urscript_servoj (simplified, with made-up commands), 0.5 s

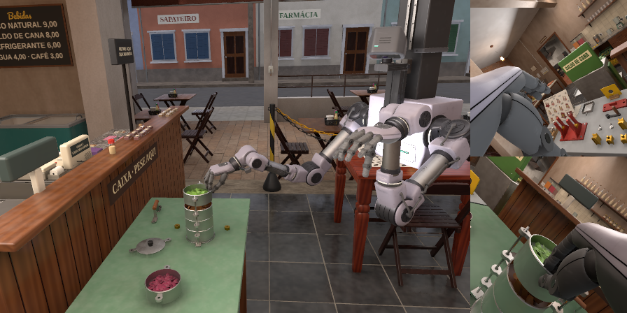R joints 36 9 80 1 -55 6, 724 -362 1003, 40 -8 -91, 91 -11 41, 0, tips 16 41 124, 21 53 126, 5 52 124, -12 57 121, -29 49 109. L joints 52 3 126 0 -106 0, 566 291 1298, 57 5 -82, -82 -2 -57, 96, tips 15 12 123, 26 -105 124, 5 -106 125, -16 -106 122, -40 -102 103. Torso joints 459. Base. Camera 1180 917 1601, -39 -87 -31, -91 42 -3
right: servoj([0.6261, 0.1546, 1.3967, 0.0147, -0.9616, 0.0990])
right: rq_move(255)
right: set_thumb([0.016, 0.041, 0.124])
right: set_index([0.021, 0.053, 0.126])
right: set_middle([0.005, 0.052, 0.124])
right: set_ring([-0.012, 0.057, 0.121])
right: set_little([-0.029, 0.049, 0.109])
left: servoj([0.9001, 0.0518, 2.1990, 0.0021, -1.8505, 0.0033])
left: rq_move(0)
left: set_thumb([0.015, 0.012, 0.123])
left: set_index([0.026, -0.105, 0.124])
left: set_middle([0.005, -0.106, 0.125])
left: set_ring([-0.016, -0.106, 0.122])
left: set_little([-0.040, -0.102, 0.103])
set_torso([0.459])
set_base([0.000, 0.000, 0.0000])

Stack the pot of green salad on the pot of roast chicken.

right: servoj([0.6132, 0.1508, 1.3585, 0.0075, -0.9207, 0.0974])
right: set_thumb([0.020, 0.072, 0.108])
right: set_index([0.019, 0.031, 0.115])
right: set_middle([0.005, 0.046, 0.121])
right: set_ring([-0.012, 0.052, 0.119])
left: servoj([0.9006, 0.0509, 2.1983, 0.0011, -1.8511, 0.0023])
set_base([0.000, 0.000, -0.0001])
